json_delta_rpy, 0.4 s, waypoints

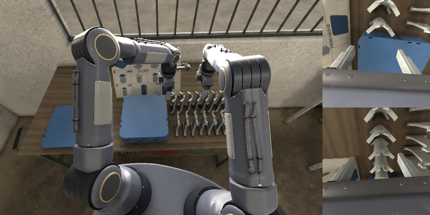R 608 -75 197, 0 0 -100, -96 -29 0, 88. L 555 98 200, 0 0 -100, -96 -29 0, 88. Base. Camera 43 14 835, 53 12 -84, 22 -98 0

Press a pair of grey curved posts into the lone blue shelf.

{"right": {"position": {"x": 0.5, "y": 0.8, "z": -0.4}, "rotation": {"roll": -0.2, "pitch": 0.0, "yaw": 0.0}}, "left": {"position": {"x": 0.5, "y": 0.9, "z": -0.5}, "rotation": {"roll": -0.1, "pitch": 0.0, "yaw": 0.0}}, "base": {"forward": -3.1, "left": -11.3, "turn_left": -2.6}}
